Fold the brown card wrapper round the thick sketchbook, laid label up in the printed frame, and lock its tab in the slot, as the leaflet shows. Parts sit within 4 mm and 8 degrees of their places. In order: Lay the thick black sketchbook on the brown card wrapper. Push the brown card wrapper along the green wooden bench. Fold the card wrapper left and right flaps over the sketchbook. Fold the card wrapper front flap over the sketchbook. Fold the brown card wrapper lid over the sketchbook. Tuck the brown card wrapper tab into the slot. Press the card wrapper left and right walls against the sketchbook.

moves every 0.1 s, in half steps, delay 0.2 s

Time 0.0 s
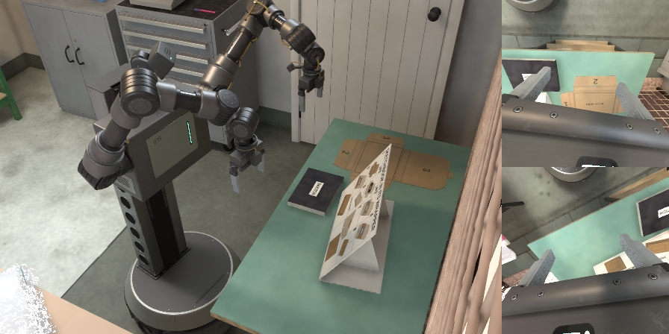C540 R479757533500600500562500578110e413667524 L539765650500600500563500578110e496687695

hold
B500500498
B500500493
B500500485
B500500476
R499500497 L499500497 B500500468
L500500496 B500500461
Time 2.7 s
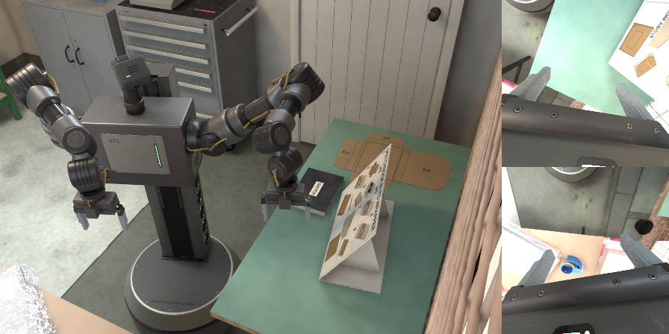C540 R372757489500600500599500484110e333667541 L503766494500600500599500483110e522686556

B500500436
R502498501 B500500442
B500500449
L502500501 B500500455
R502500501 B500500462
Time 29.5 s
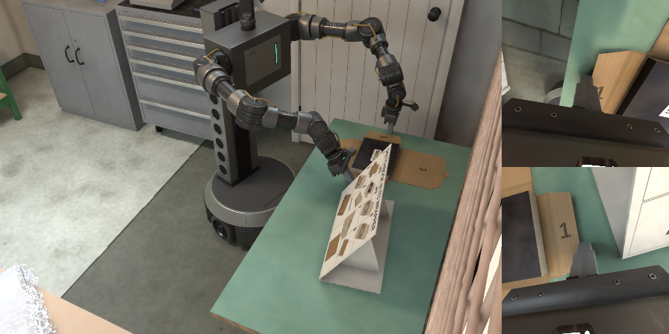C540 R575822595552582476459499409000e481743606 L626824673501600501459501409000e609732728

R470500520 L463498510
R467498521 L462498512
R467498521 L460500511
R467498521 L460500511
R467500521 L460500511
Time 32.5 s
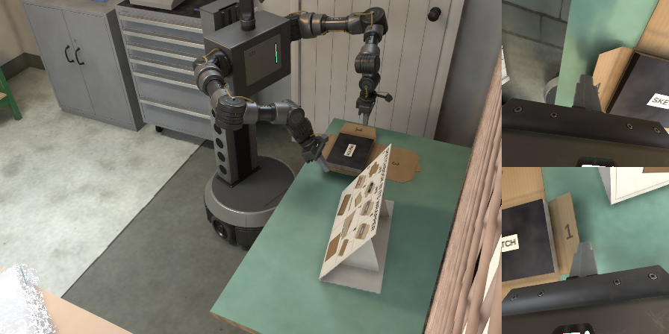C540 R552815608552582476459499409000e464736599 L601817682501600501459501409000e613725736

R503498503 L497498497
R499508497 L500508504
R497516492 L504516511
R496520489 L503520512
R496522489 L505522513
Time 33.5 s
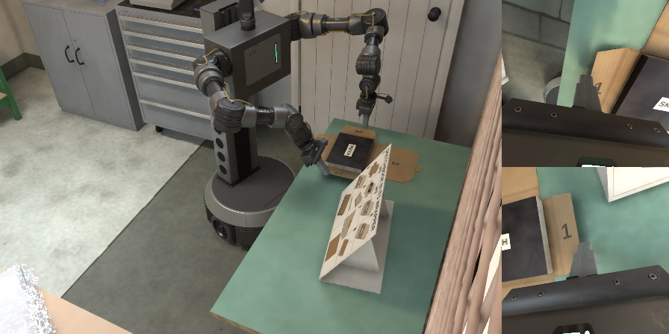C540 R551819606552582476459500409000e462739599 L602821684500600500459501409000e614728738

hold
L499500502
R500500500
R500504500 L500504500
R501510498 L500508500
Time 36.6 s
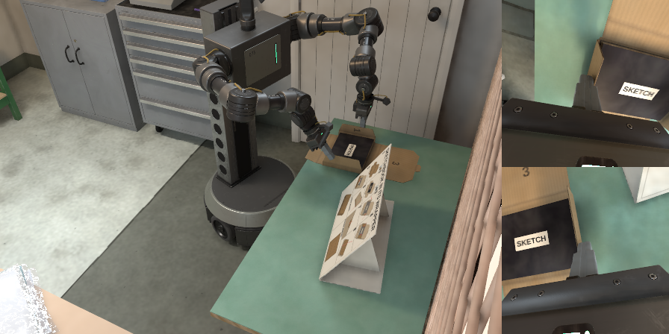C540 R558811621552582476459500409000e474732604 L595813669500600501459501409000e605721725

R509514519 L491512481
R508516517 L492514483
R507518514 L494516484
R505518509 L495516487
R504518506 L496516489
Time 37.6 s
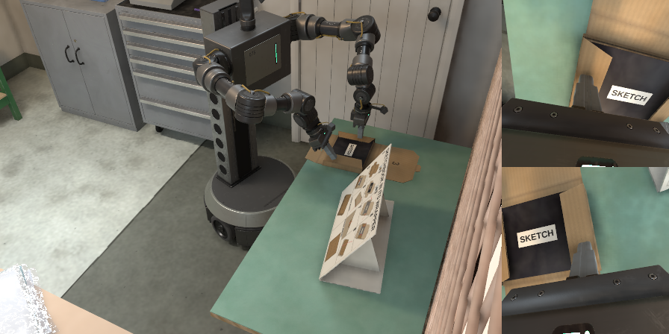C540 R561817627552582477459500409000e481737606 L593819662501600500459500409006e601726718

R499508497 L489500474495500502537
L489500474495500502500
L489498474495500502538
L488500473
L488502473497500501532
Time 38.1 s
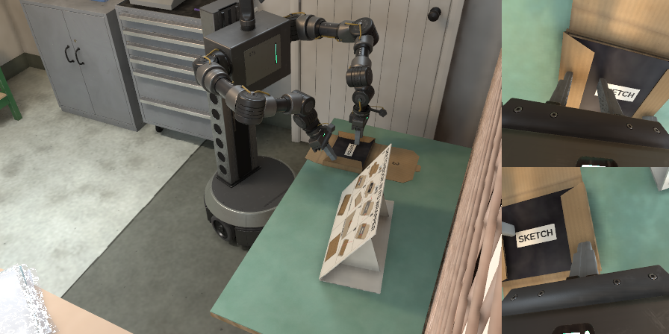C540 R561818627553582477459500409000e481737606 L590819656499600497459496409049e599727716

L488502473
R499506497 L488502473500500500530
L488500473
R499508497 L491502476
R500508500 L493504482
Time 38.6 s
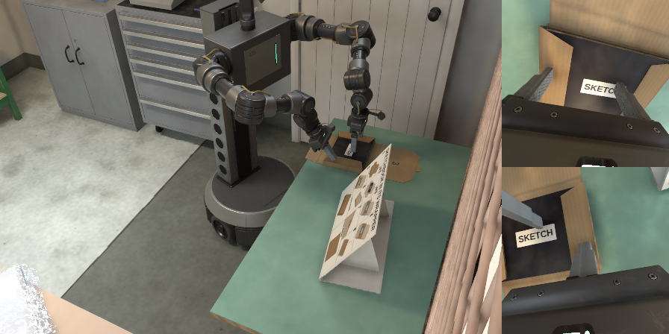C540 R561818627553582477459500409000e481737606 L587818650498600496459495409109e595728712

R501510503 L495508487
R503510508 L496508485
R506510511 L493508482
R509510519 L489508474
R511510520 L488506471
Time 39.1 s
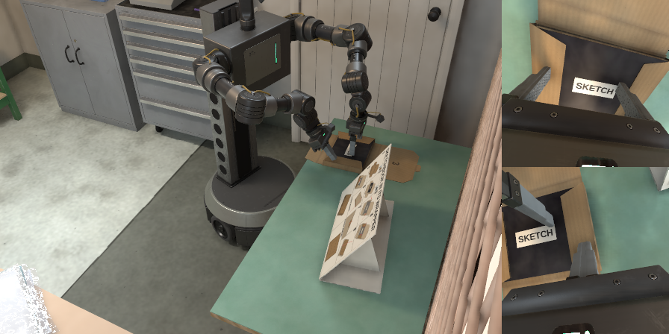C540 R561818628553581476459499409000e482737607 L585819647499600496459496409110e591729708

R510510522 L488506471
R509510519 L489506474
L494508482500500500500
R507508509 L499510493504500500500
R503506503 L504510500505500498500
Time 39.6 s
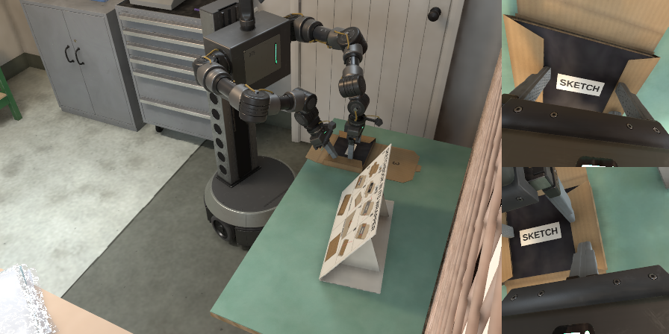C540 R563818631553581476459499409000e485737609 L583819641499600497459496409110e585730703

R504502502 L504510502503500497500
R502502501
R501502498 L504510502
hold
L504510502
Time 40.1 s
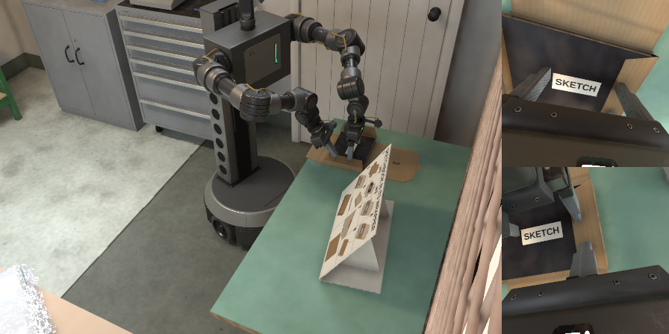C540 R563818632552582476459500409000e486737609 L583820641500600498459499409110e582731701

hold
R501504498 L504504502
R501508498 L504492502
R501510498 L505470504505500498460
L507442509503500499460
L513428525501502498460
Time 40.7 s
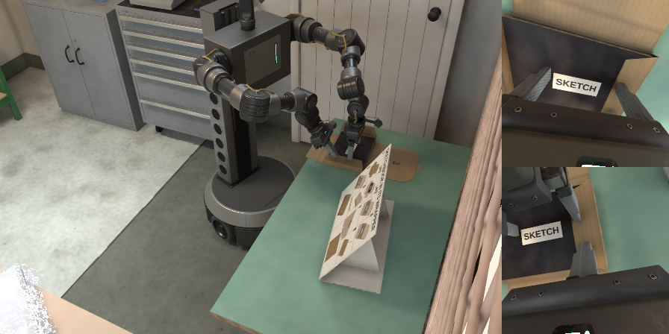C540 R563818632553582477459500409000e485737609 L583819641500600499459499409110e582731701

L524430545500500500460
L534448567502500501460e558444562
L543472582502500501460
L546492590502502501460
L548502592502502501460
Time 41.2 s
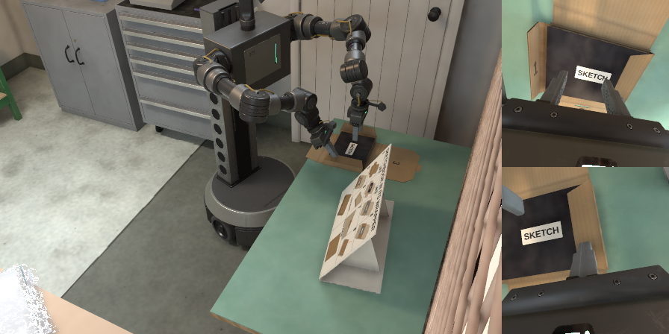C540 R563818632553582477459500409000e485738609 L587805651501600500459500409051e588720708

L546506590500502500471
L545514589
L535530570
L520550539
L503554503
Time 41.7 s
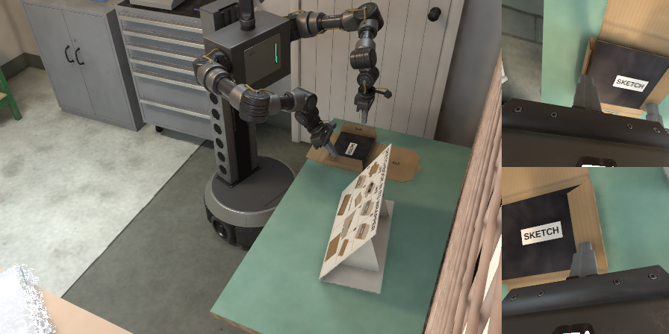C540 R563818632553582476459500409000e485738609 L598806672501600500457500410000e605717728

L492540479
L486520466
L483510462
L483508464
L486510468
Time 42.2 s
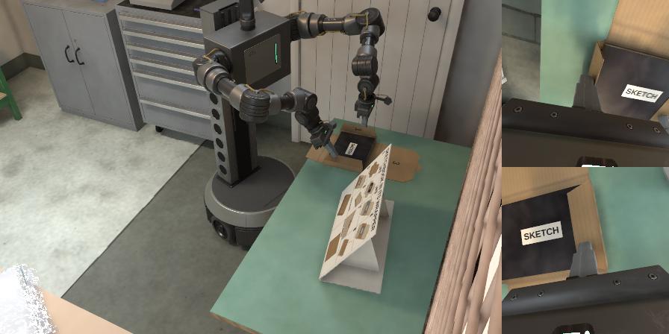C540 R563818632553582476459500409000e485738609 L598814671501600500457501410000e607722728

L489512476
L491516481
L494516484
L496516489
L497514492
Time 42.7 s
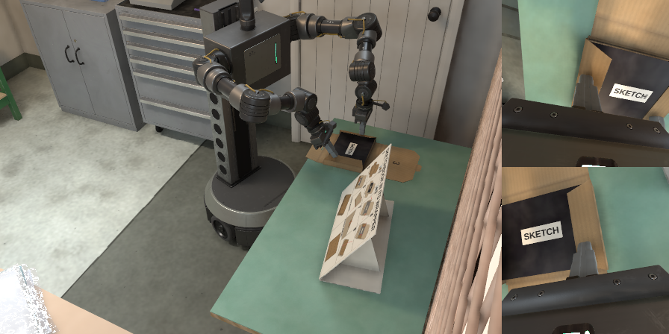C540 R563818632553582476459500409000e485738609 L595817665501600500457501409000e603725722

L498512495
L498508490499502502510
L494506484498502504509
L491502476497500503526
L488502473495500502500e489496489
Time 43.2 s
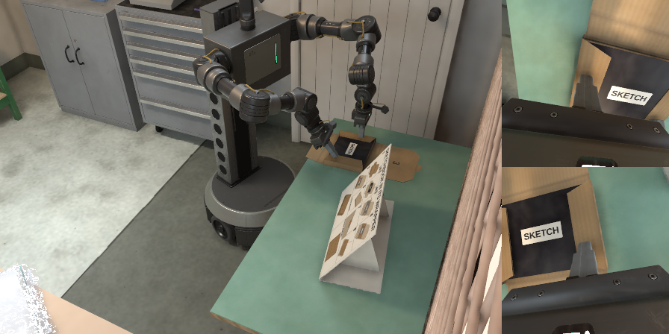C540 R563818632553582476459500409000e485738609 L594819663501600500457500410000e602727720

L488500473495500502540e489496489
L488500473495500502540
L489500474497500503540
L490500472497500501540
L489500474500500500540
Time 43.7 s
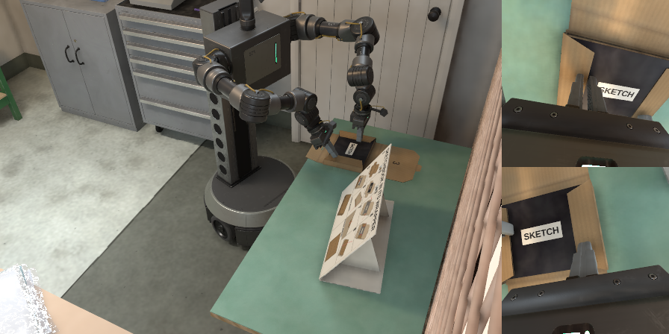C540 R563818632553582476459500409000e485738609 L591819657499600496457496410016e600727717

L488500473500500500540
L488502473500500500540
L489502474500500500540
L492504479500500500529
L495506487
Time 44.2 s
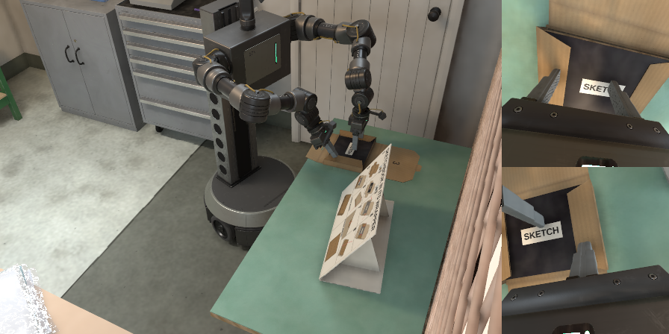C540 R563818632553582476459500409000e485738609 L588818651498600496457495410088e595728712

L498508490
L495508487
L493508482
L491506476
L492506479
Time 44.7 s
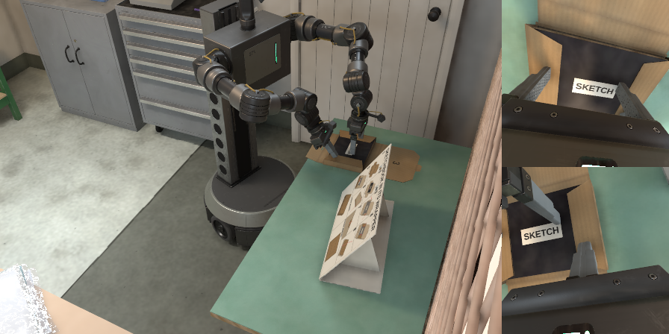C540 R563818632553582476459500409000e485738609 L587819648499600496457496410110e592729709

hold
hold
hold
hold
L498506490
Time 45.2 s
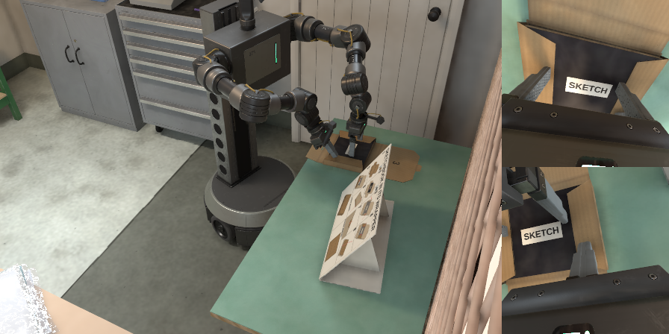C540 R563818632553582476459500409000e485738609 L585819646499600497457497410110e588729706

L496506485
L493506482
L494506484
L496508489500502500500
L499510493503502499500
R501506498 L501512498505500498500
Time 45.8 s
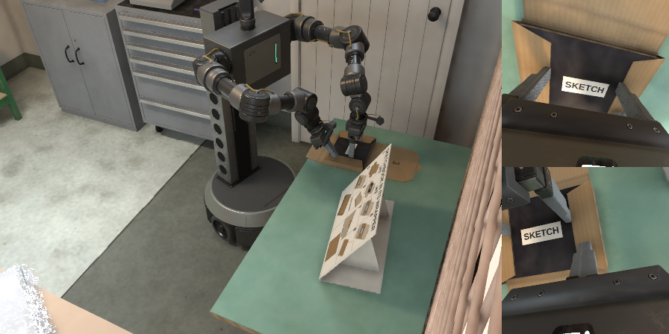C540 R563818632553582476459500409000e485738609 L585819644499600497457497410110e587730705

R501502498 L501514498503500499500
hold
hold
hold
hold
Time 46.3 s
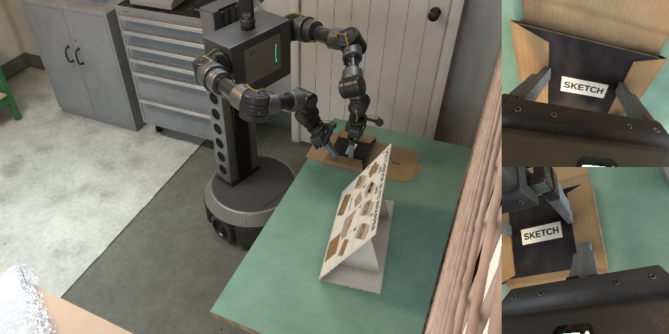C540 R563818632553582476459500409000e485737609 L585820644500600500457500410110e584730702

R495490502502502505500 L502512501
R485478509505502509500
R464470528506502511500e503454508
R443474547506500511500
R428486563505500513500
R423498567505502513500
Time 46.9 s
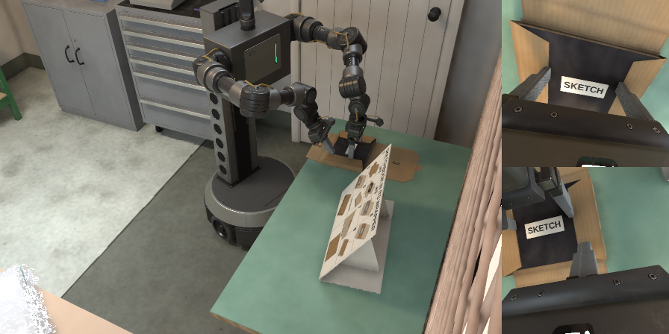C540 R559814635548585478458500409000e486733609 L585820644500600500457500410110e584730703

R423504567505502513500e527470524
R426510566505502513500e530454530
R434528559505500513500e536470533
R444548550507502514500e537502527
R468562530507502514500
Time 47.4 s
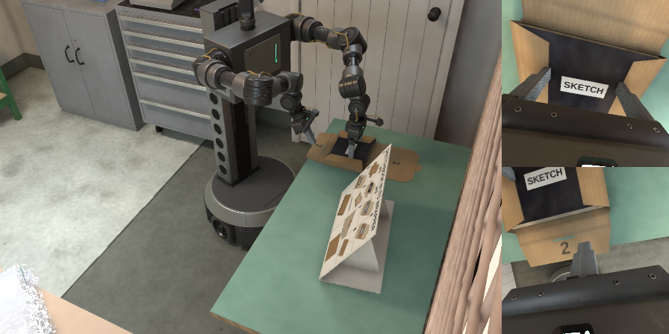C540 R541814650540590481457500409000e490725614 L585820644500600500457500410110e584730703

R489562511507502514500
R503552499506500511500
R506540496506500511500
R511522494
R515508491
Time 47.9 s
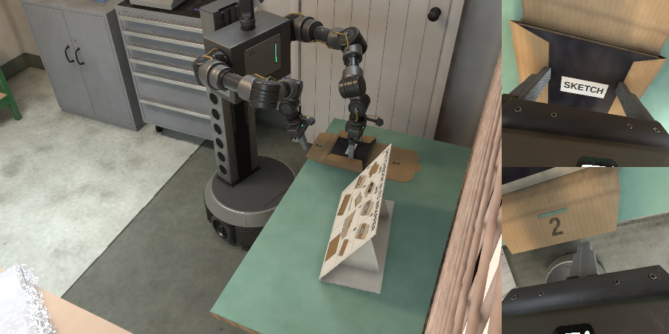C540 R535826655530594486457500410000e495731616 L585820644500600500457500410110e584730703

R513496495499500497500
R508490497498500495500
R505484498495500491500
R508480497494500489500
R511474496494500484500
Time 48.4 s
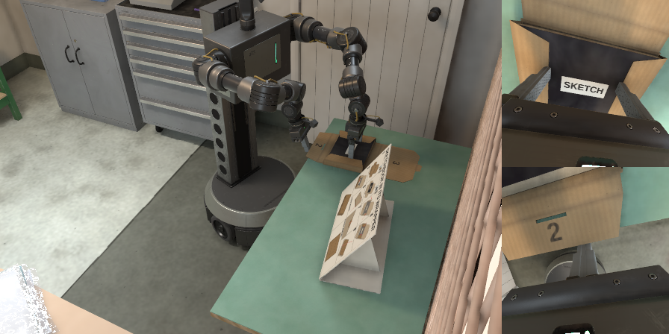C540 R537827654530594486457500410000e495732616 L585820644500600500457500410110e584730703

R514470493493500482500
R522464490490500478500
R528462486487500475500
R538460483486500472500
R541464481488500473500
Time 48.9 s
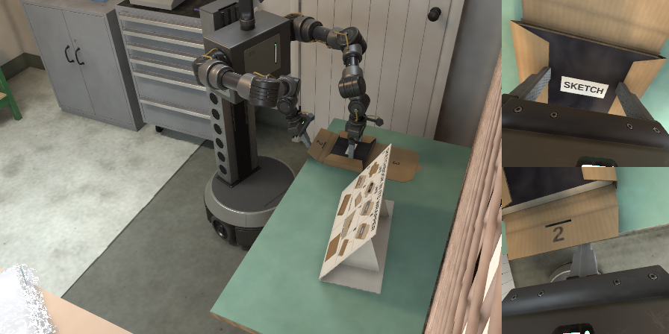C540 R539820653542588480457500410000e495729617 L585820644501600500457500410110e584730703

R544478480491500481500
R539492480494500489500
R535506480e494508493
R531512483e496514494
R526512485
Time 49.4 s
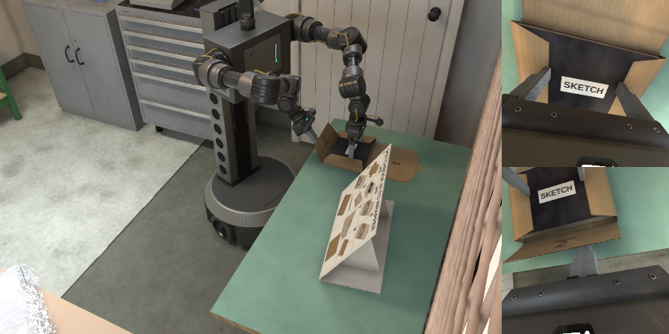C540 R548815649555579473457500410000e496727618 L585820644500600500457500410110e584730703

R524510491
R522504490
R519502491
R520502489502502505500
R519504491504500511500
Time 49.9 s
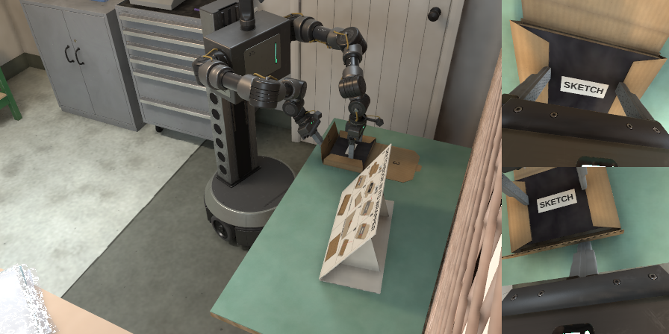C540 R553816647555579473457500410000e495730616 L585820644500600500457500410110e584730703

R518504493507500514500
R514504493508500512500e492510492
R511506494508500512500e494512493
R511508494507500509500
R514510493504500506500
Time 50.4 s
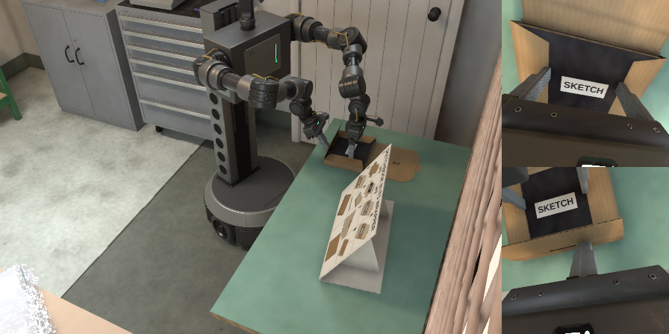C540 R556817645548584476456500410000e494730616 L585820644501600500457500410110e584730703

R514514493
R512518492
R509522493
hold
R503520497
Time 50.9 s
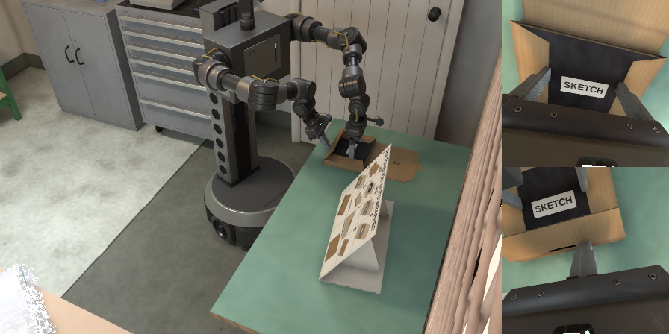C540 R558818645546586478457500410000e494732615 L585820644501600499457500410110e584730703

hold
hold
R503516499
L501504503499500502500
L506488501492496503500
L520466498481492505500
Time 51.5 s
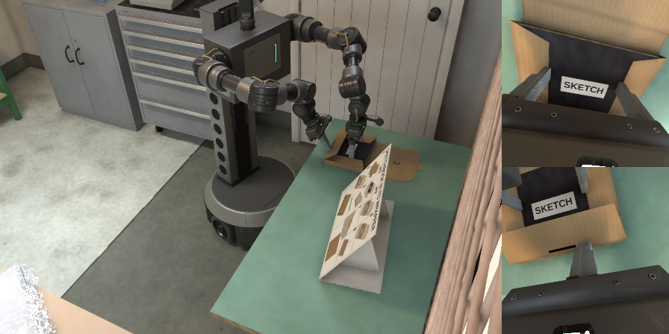C540 R558819644547586478457500410000e494733615 L585820644501600499457500410110e584730703

L541442491470486504500
L560438487463484504500
L572446483461482505500
L581462484459484504500
L585474484459484504500
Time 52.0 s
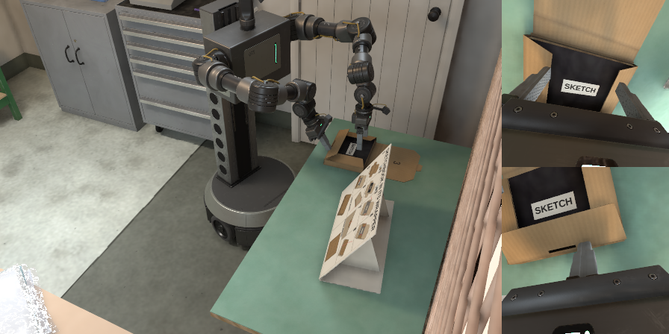C540 R558819644547586478456500410000e494733615 L592810643500598480465481408110e596726713

L584482486461484505500
L584486486461482505500e553524575
L584486486462482503500e548526577
L584488488460482502500
L583488490461484505500
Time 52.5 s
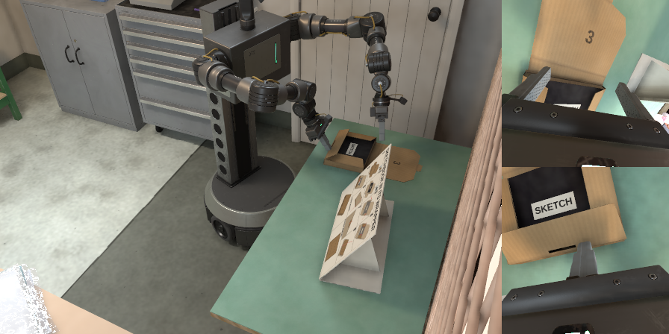C540 R558819644546586478456500410000e494733615 L611803639502587450479451415110e611729732

L585488491459484504500
L584490492461484505500
L584492492460482502500
L582494492460482502500
L579502493460482502500
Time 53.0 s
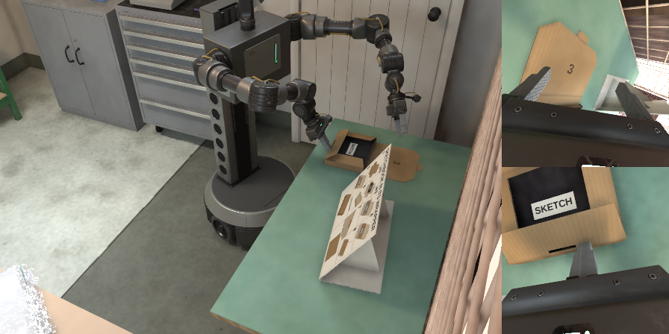C540 R558819644546586478456500410000e494733615 L630800638508567426491427433110e620738748

L574514490461482505500
L568528488461482505500
L556536487459484504500
L541540491460484502500
L528538495464484502500
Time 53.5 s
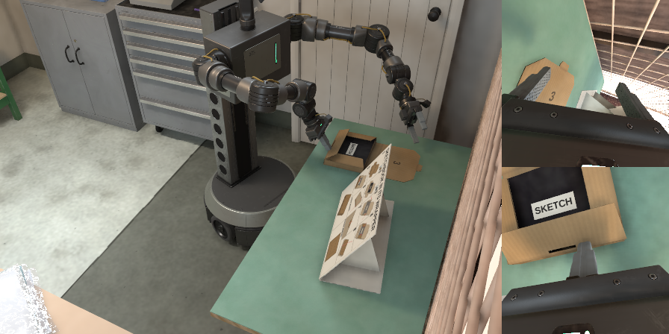C540 R558819644546586478456500410000e494733615 L648802636519541411501409458110e622754757

L517532496473488502500
L509526495484492502500
L500522496
L498518495497498501500
L495514496
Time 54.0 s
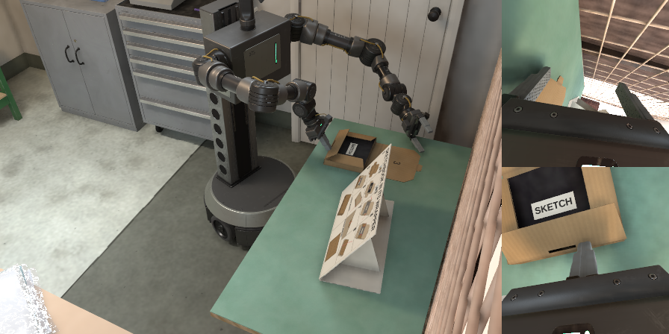C540 R558819644546586478456500410000e494733615 L653809635527521406506402480110e619771757

L493512495e498500495
L488512493
L484510491
L481510489
L482510490
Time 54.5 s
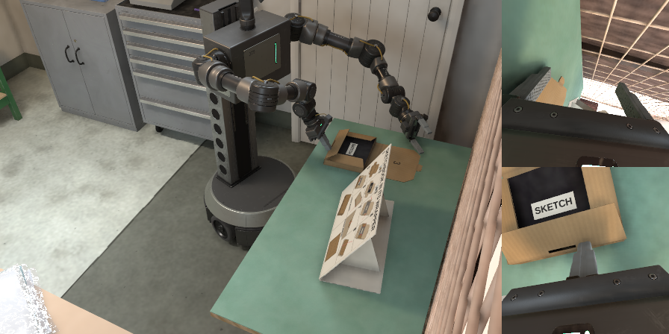C540 R558819644546586478456500410000e494733615 L652810635529520406505402481109e618772756

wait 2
L491508492
hold
L491506492
L491504492
L491502492
L491498492
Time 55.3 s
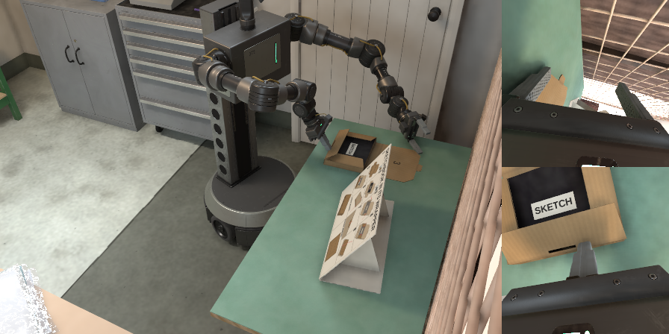C540 R558819644546586478456500410000e494733615 L651810635529520406504402480109e618772756

L491494492
L490490493
R501516498 L490486493
L489482495
L489476495
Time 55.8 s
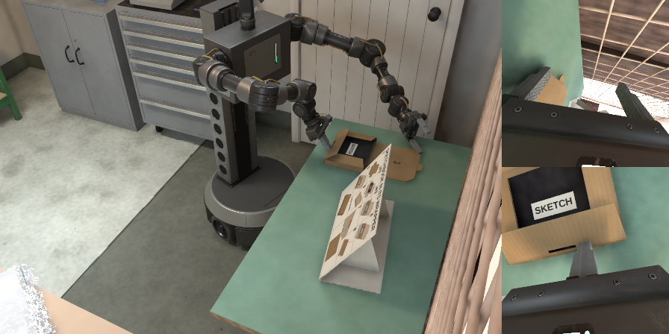C540 R558819644546586478456500410000e494733615 L651808634529520406504402480110e619771756

L488472497
L486466498
L483460499
L478452501
L475448502e512464518
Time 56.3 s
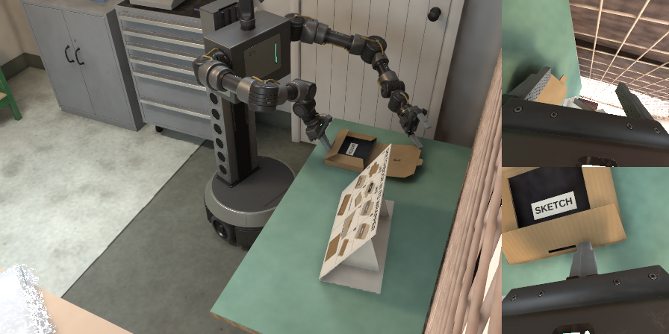C540 R558819644547586478456501410000e493733615 L650802634529520406504402480110e620767758

L470446504e512462518
L467450506e510464517
L464450508
L461454509
L463458510
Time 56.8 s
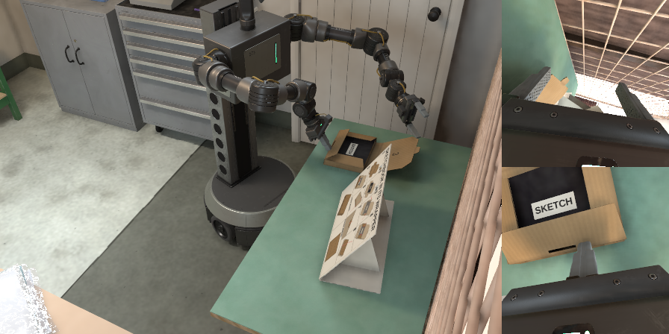C540 R558819644546586478456500410000e493733615 L646789636529520406504402480110e623760763

L466468507
L485492500
L507514490
L525540482
L533554479499502502500
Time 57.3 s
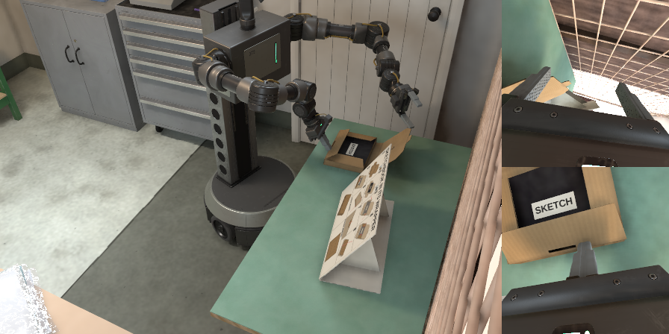C540 R558819644547586478456500410000e494733615 L639780639528520406505402480110e624755767

L535566480
L534572482
L530574487e488536471
L524572489e488530477
L520568493
